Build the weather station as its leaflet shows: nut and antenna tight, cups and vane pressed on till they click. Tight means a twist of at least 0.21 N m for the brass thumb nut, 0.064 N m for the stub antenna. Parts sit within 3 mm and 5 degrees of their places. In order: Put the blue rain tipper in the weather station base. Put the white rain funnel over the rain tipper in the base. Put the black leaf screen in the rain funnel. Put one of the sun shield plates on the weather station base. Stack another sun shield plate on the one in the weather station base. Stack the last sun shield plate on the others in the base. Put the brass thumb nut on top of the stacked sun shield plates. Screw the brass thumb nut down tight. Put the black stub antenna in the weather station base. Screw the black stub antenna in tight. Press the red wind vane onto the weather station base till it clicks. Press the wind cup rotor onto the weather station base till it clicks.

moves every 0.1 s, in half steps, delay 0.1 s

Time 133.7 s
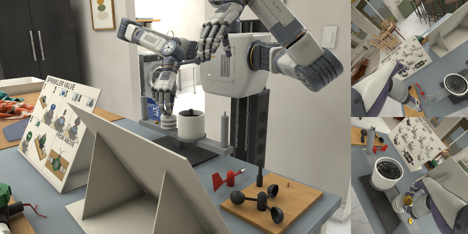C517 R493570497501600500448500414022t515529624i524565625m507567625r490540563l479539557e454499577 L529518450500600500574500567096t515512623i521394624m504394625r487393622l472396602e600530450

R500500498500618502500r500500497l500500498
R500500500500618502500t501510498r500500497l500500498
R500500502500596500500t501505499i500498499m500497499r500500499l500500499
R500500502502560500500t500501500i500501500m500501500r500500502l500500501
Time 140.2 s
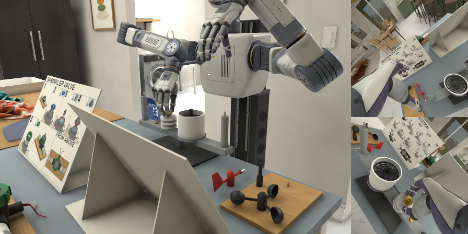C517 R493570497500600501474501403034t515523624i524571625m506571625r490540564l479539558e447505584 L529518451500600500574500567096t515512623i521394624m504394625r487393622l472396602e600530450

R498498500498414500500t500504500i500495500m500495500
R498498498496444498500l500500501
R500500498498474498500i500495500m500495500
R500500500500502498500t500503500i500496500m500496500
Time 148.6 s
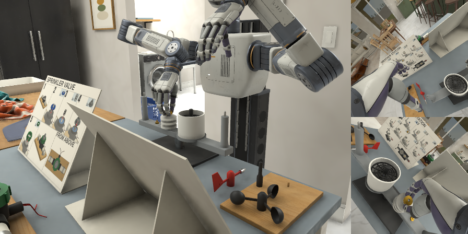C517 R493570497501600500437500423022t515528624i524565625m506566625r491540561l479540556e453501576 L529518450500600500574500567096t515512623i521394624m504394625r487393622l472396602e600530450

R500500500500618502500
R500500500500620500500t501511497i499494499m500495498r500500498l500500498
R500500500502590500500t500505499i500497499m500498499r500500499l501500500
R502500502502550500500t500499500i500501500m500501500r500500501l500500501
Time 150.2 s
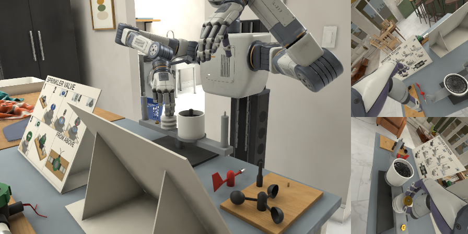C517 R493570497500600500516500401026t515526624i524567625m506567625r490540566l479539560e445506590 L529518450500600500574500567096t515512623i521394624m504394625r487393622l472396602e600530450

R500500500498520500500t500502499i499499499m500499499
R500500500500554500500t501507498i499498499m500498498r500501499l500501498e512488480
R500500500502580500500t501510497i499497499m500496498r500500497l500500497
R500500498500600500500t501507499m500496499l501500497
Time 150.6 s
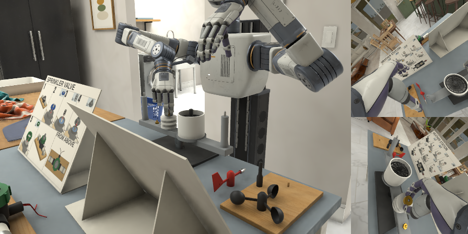C517 R493570497501600500487500401023t515528624i524565625m506567625r490540564l479539558e447504587 L529518451500600500574500567096t515512623i521394624m504394625r487393622l472396602e600530450

R500500498500610502500r500500497l501500497
R500500498500618502500t501508498i499496499m500496499r500500497
R500500500500620500500t501510498i499495499r500500497l500500498
R500500500500620500500t501510497m500495498r500500497l500500498
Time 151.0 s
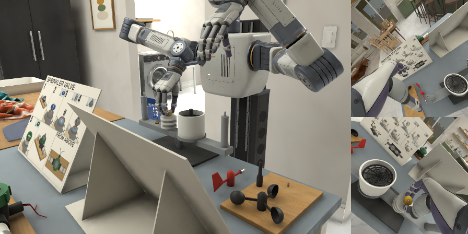C517 R493570497500600500423500436022t515528624i524565625m506566625r490540561l479539555e457500572 L529518450500600500574500567096t515512623i521394624m504394625r487393622l472396602e600530450

R500500500502618500500t501510498i499494499
R500500500502590502500t500504499i500497499m500497499r500501500
R500500502502552502500t500499500i500501500m500501500r500500502l500500501
Rt500497500i500503500m500503500
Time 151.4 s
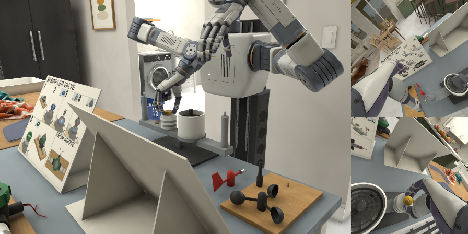C517 R493570497500600500400500491024t514527624i524565625m507567625r491540560l479539554e466501560 L529518450500600500574500567096t515512623i521394624m504394625r487393622l472396602e600530450

R500500502500504500500t501496500i499505500m500504500
Rt501496500m500504500
Ri500503500m500502500r500500501l501500501
Rr500500502l500500502
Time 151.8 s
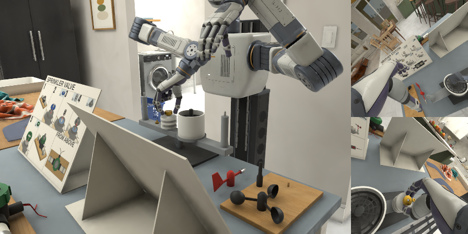C517 R493570497500600500400500493033t515523624i523570625m507571625r491540561l479539555e467501560 L529518451500600500574500567096t515512623i521394624m504394625r487393622l472396602e600530450

R500500500500486500500t500499500r500501504
R500500500500446500500i500501500l500500502
R500500502500406498500r500500502e450484562
R498500502500382498500r499500502l500500502
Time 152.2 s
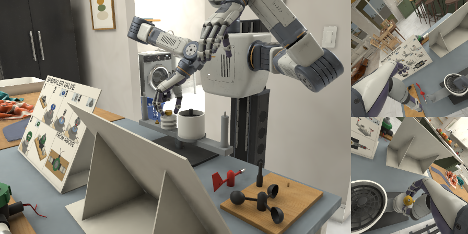C517 R493570497500600500407500463034t515522624i524572625m507571625r491540565l479539557e462500565 L529518450500600500574500567096t515512623i521394624m504394625r487393622l472396602e600530450

R498498502500376500500m500501500
R500500502498376500500
R500500500498378500500l501500501
R500500500498388498500e456516576
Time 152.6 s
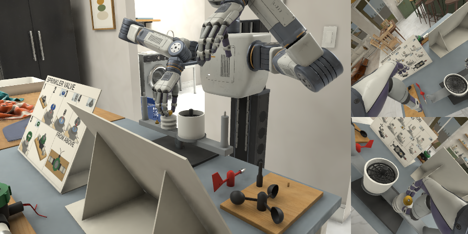C517 R493570497500600501463500407035t515522624i524572625m507572625r490540566l478539559e450502582 L529518450500600500574500567096t515512623i521394624m504394625r487393622l472396602e600530450

R498498500498400498500
R498498498498422498500t500504500i500495500m500495500
R500498498498446498500
Rt500504500i500495500m500495500
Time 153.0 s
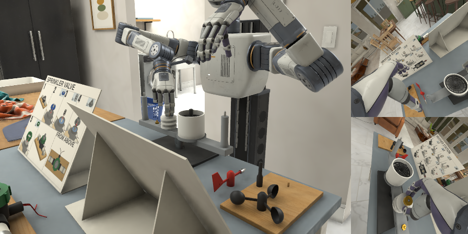C517 R493570497500600500517500401028t515525624i524568625m507569625r490540566l479539559e445505590 L529518450500600500574500567096t515512623i521394624m504394625r487393622l472396602e600530450

R500500500500504500500t500504500i500495500m500495500
R500500500500532500500t500501500i500499500m500499500
R500500500500558500500t500505499i500499499m500499499r500500498l500500499
R500500500500574500500t501510497i499497498m499497498r500500497l500500497
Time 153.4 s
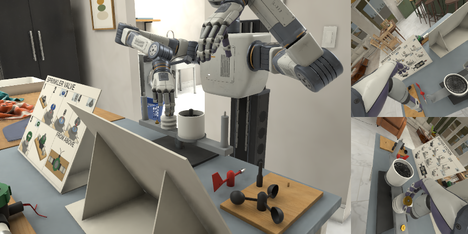C517 R493570497500600500501500400024t515527624i524565625m507567625r490540566l479539559e446504588 L529518450500600500574500567096t515512623i521394624m504394625r487393622l472396602e600530450

R500500500500580500500i499496499m499495498e532468456
R500500500500564500500t502510498i499495499m500493498r500500497l501501497
R500500498500536502500r500500497
Rr500500497l501501498
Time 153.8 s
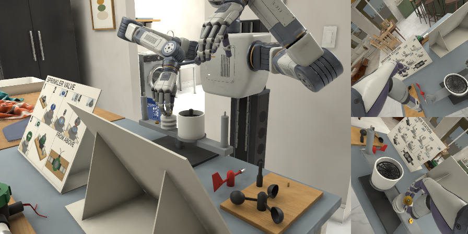C517 R493570497500600500461500408022t514528624i523564625m506566625r490540562l479540555e451499582 L529518450500600500574500567096t515512623i521394624m504394625r487393622l472396602e600530450

R500500500500502500500m500495498r500500497l500500498
Rl500500498
R500500500500502500500t504513497i499495499m499493498r500501497l500500498
R500500500500506500500t505522493i499490497m499489496l500501498
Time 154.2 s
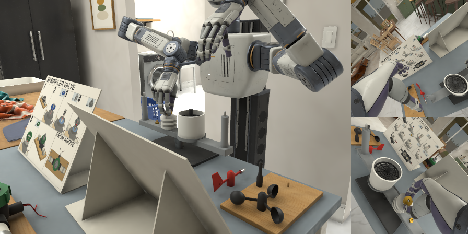C517 R493570497500600500460500409021t514528624i523564625m506566625r490540559l478540553e451499582 L529518450500600500574500567096t515512623i521394624m504394625r487393622l472396602e600530450

R500500500500514500500t505527490i498488496m499487495
R500500500500534500500t505528489i498486495m500486494r500501499
R500500500500554500500m500485494r500501499
R500500500500566500500r500501499
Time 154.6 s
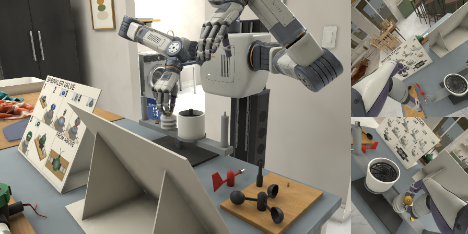C517 R493570497500600499442500418020t514529624i524563625m507565625r490542557l478541552e454498577 L529518451500600500574500567096t515512623i521394624m504394625r487393622l472396602e600530450

R500500500502568500500t506527490r500501499
R500500500502568500500
R500500500500566500500
R500500500500544502500
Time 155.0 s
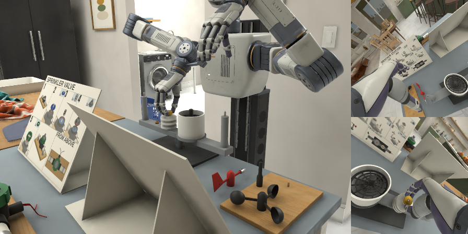C517 R493570497500600500413500451020t513529624i524563625m507565625r490542556l478541551e461497568 L529518450500600500574500567096t515512623i521394624m504394625r487393622l472396602e600530450

R500500502
R500500502502504500500t510527490i497487496r500501499l500501499
hold
hold
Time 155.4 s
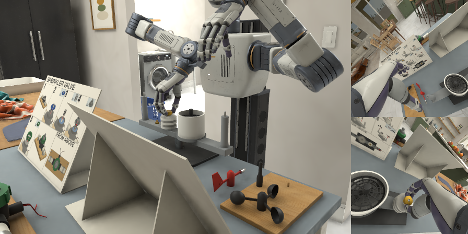C517 R493570497500600500409500459020t512529624i524563625m507566625r490543556l478542551e463497566 L529518450500600500574500567096t515512623i521394624m504394625r487393622l472396602e600530450

R500500502500524500500
R500500502500544500500
R500500502500540500500t510528489i497486495m498484493
hold
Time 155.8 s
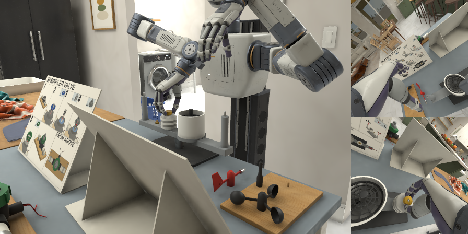C517 R493570497500600500403499477020t512530624i524563625m507566625r490543556l478542551e466497563 L529518450500600500574500567096t515512623i521394624m504394625r487393622l472396602e600530450

hold
hold
hold
Li501500500r500508501l500501501
Rt512528489 Li502500500m501500500r500538496l502520507
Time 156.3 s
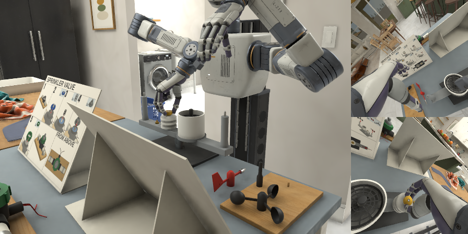C517 R493570497500600500402500479019t513530624i524563625m506565625r490543556l478542551e466497562 L529518450500600500574500567096t515512623i521394624m504394625r487393622l472396602e600530450

Lm502500500r502562471l505552498
Li502500500r502552451l507561471
Lr503524452l505539452
Ll502512465
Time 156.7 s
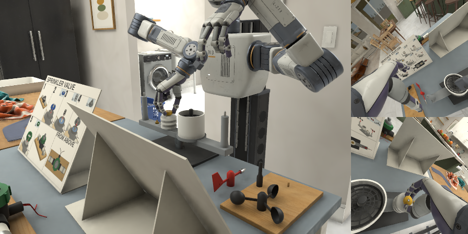C517 R493570497500600500402500478020t514529624i524563625m506565625r490543556l478542551e466497562 L529518450500600500574500567096t515512623i524395624m506394625r490459583l478458587e600530450

Ll500500484
hold
Rt506515496i498492498m500492497 L504510496t500489501i500515501m500512500l500499497e522502500
R500498502t499500500i500499500m500499500e504494500 L514528484500498500500t500488501e552498504
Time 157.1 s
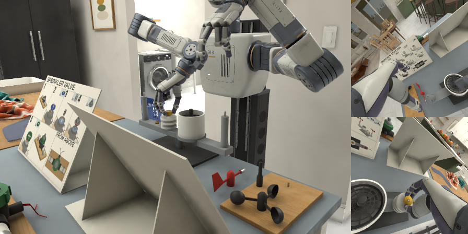C517 R493570497500600500402500478020t514529624i524563625m506565625r490543556l478542551e466498562 L529518450500600500574500567096t515512623i524396625m506394625r490460567l478462561e601530450

R500494502t500498500i500502500m500502500 L528554468500494500500t500487501i500512500m500512500e588500510
R502488502t501496500i500504500m500504500 L540576456500492500500t500488500i500511500m500512500e606516516
R500476502t502493500i500508500m500508500r500499502l500499501 L546594448500492500500t500488500i500512500m500512500e606528524
R498458502500496500500i499508500m500506500r500496504l501497503 L546598444500492500500t500489500i500512500m500512500e604526530
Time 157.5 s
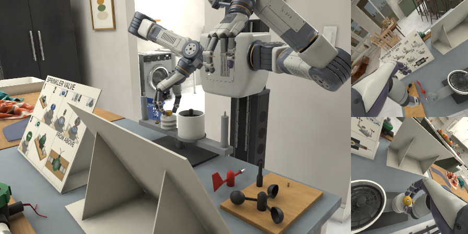C517 R493569497500600500402500479027t513525624i525567625m506568625r490543556l478542551e466496563 L534529444500600500571500570066t515494625i524415626m506412625r490460566l478461560e619533453

R484440510500492500500r500499505l501497504 L544596444500492502500t500489500i500512500m500512500e600516536
R468434530500486500500t501499500i499501500r500499503l501499506 L546598444500492502500t500490500i500505500m500512500e592514538
R448434550500484500500r500501505l500500505 L546596446500492500500t500491500i500505500m500505500
R430442566500482500500m501500500 L546596446500492500500t500497500m500504500
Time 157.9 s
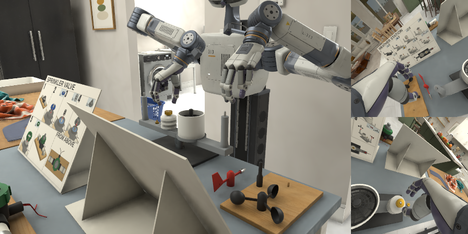C517 R489558500500600500404499473038t515520624i524573625m506573625r490541561l479539556e461489573 L543548433500600500568500574039t515481625i524427626m506427625r490460566l478461560e636536460

R420456574500480500500l500500502 L544596448500492500500t500497500
R416466578500480500500r500500502 L544600448500492500500t500495499i499503499m500504499r500500499l501500499
R416472578500480500500 L538592454498492500500t500499500i499500500m500501500l501500500
R414478580502480500500r500499501 L530582464498494500500i500499500
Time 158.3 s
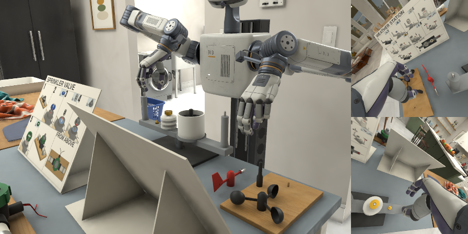C517 R474549515500600499408499461037t515521624i524573625m507573625r490541565l478539559e450489597 L551567423500600501564499577030t515476624i523431625m506431625r490460566l479461559e646532466

R412482580502480500500 L518562476t500501500
R412482580500480500500e474528636 L508540488500496500500
R412482580500480500500 L504524496
R414480580500480500500 L502512500
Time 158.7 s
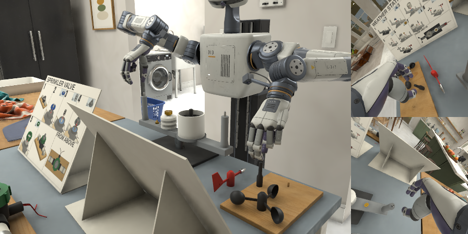C517 R457545530500600499414500448037t515521624i524573625m507573625r490540566l478539559e444494623 L555578419500600500562500579032t515477624i524430625m506430625r490460566l479461560e648532467

R416482580500480500500 L500508500
R414480578500480500500
R414482578500480500500
R414482580500480500500e522544596
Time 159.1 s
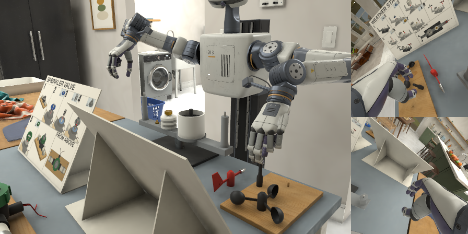C517 R441542545500600499422500437037t515521624i524573625m507573625r490540566l478539559e445504645 L555580419500600500561500579032t515476624i524429625m506430625r490460566l479461560e648532467

R414482582500480500500e524544584
R412482580500480500500e526538576
R416490576502480502500
R422500572500482502500
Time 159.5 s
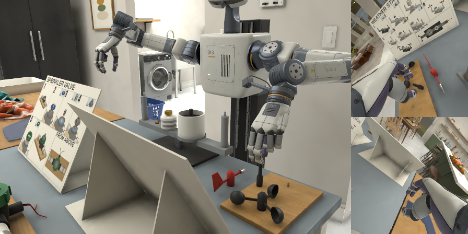C517 R424538561501600499431500427037t515521624i524573625m507573625r490540566l478539559e449512660 L555579419500600500561500579032t515476624i524429625m506430625r490460566l479461560e648532467

R438512558500486500500
R460520538500490500500
R480520518
R494514504502496502500
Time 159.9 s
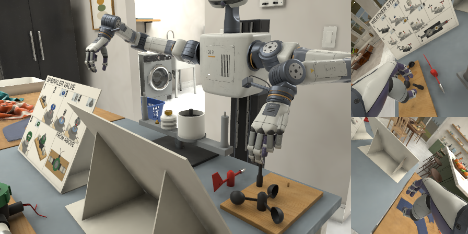C517 R413541571500600499438500422037t515521624i524573625m507573625r490540566l478539559e452517666 L555579419500600500561500579032t515476624i524429625m506430625r490460566l479461560e648532467

hold
hold
hold
L500518500
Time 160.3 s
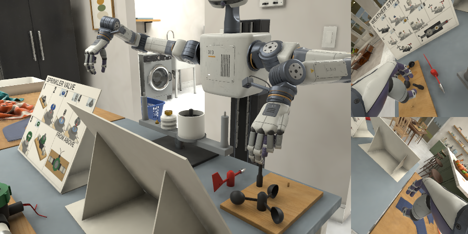C517 R413542571500600500439500421037t515521624i524573625m507573625r490540566l478539559e452517666 L555580419500600500561500579032t515476624i524429625m506430625r490460566l479461560e648532467

L500540500
L502558500
R500498500 L502560500
L500556500
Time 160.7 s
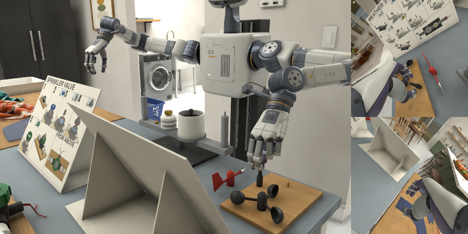C517 R413542571500600500439500421037t515521624i524573625m507573625r490540566l478539559e452517666 L555587419500600500561500579032t515476624i524429625m506430625r490460566l479461560e648533467

L500546500
L500526500
hold
L500502500
